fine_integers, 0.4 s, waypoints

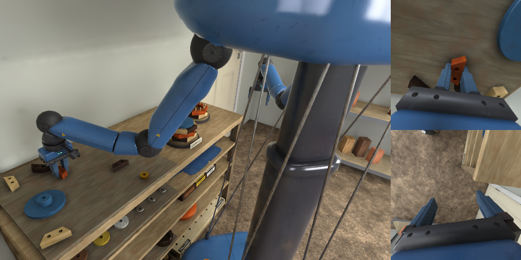R 636 -260 100, 0 0 -100, 46 89 0, 94. L 211 726 28, 12 12 -99, -69 72 0, 25. Base. Camera -540 391 613, 85 -20 -49, -20 -98 5
63632,-26029,9964,7463,30495,-3,9400,21095,72602,2798,-11173,27668,924,2492,0,0,0

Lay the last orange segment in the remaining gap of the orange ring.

63647,-26033,9954,7463,30494,-4,9400,21687,71944,5943,-11155,27681,919,23,5,-9,-1
